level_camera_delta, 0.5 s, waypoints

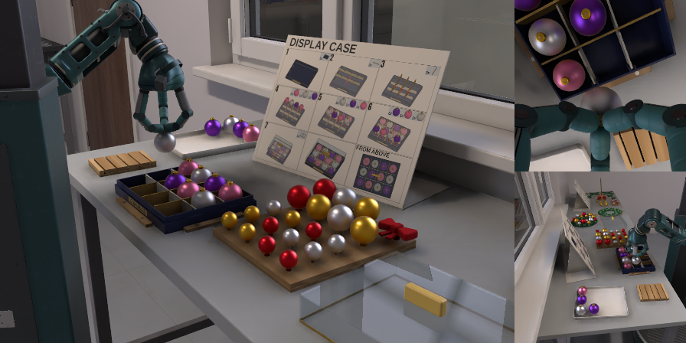R -202 338 1236, -1 100 -1, -93 0 36, 5, tips 0 -10 136, 10 6 136, -9 5 136. Base. Camera 449, -1 33 94, 100 3 0

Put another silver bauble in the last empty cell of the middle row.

R496542458498501499495t500504497i494497495m505497496 B500500500
